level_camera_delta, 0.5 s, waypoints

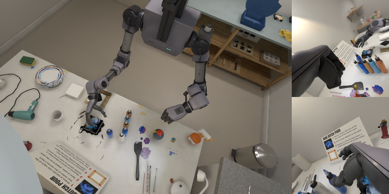R -157 977 323, 65 42 -64, -69 -3 -72, 71, tips 15 4 124, 24 90 125, 5 90 125, -15 89 122, -37 89 109. L 219 830 306, -35 93 -14, 87 37 33, 0, tips 21 -44 80, 20 -47 125, 5 -44 74, -11 -40 66, -27 -38 60. Base. Camera 1914, 13 88 46, 99 -14 0

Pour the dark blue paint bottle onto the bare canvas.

R520579476499480494499t500500500i500500500m500500500r500500500l499501500 Lt500500500i500500500m500500500r500500500l500500500 B500500500
